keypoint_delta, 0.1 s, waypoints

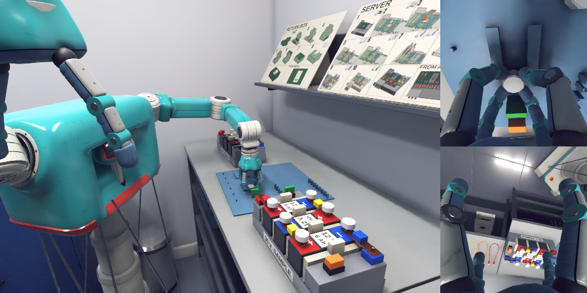R -150 66 207, -1 100 0, 27 0 96, 126, tips 0 -73 123, 72 0 123, 0 72 123, -72 0 123. L 86 450 836, 0 100 0, 61 0 80, 23, tips 0 18 123, 18 0 123, 0 -18 123, -18 0 123. Base. Camera 1341, -2 32 95, 100 7 0

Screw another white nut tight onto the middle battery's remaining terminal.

R500500500i500500500m500500500r500500500 L499499500491501486511501513t500487494i484500492m500518491r518500491 B501500500
